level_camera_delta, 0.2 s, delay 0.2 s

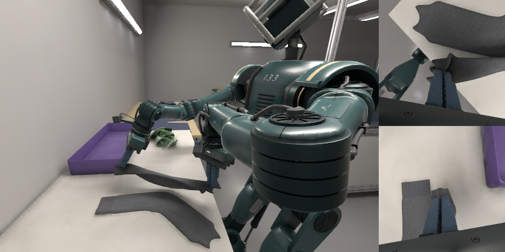R -227 319 579, -48 87 -12, -28 -1 96, 3. L 72 320 473, 0 100 0, -69 0 72, 2. Base. Camera 1276, 0 30 95, 100 -1 0

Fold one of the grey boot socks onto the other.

R489535454499498500499 L491535455499499500500 B500500500
